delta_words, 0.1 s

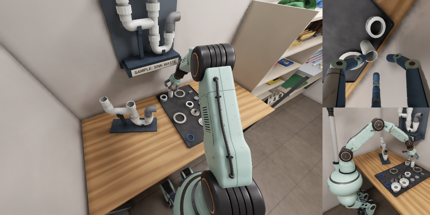R 81 594 706, -20 91 37, -44 -42 79, 54, tips 0 -35 147, 31 18 146, -30 17 147. Base. Camera 708, 0 78 63, 100 0 0

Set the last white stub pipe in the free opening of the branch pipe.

R right 1 down 5 near 2 tipnear 1 open 1t500500500i500500500m500500500 B500500500
